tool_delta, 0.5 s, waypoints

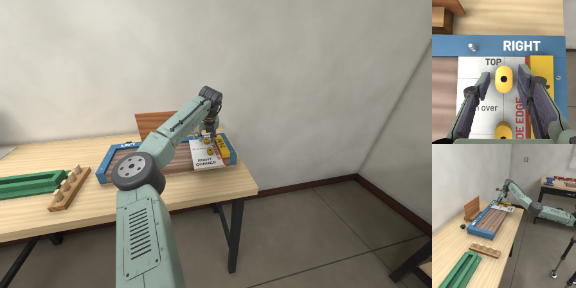R -46 396 714, -10 90 42, 97 0 23, 44. Base. Camera 492, 0 52 86, 100 0 0

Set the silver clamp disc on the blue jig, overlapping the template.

R506504480501499496525
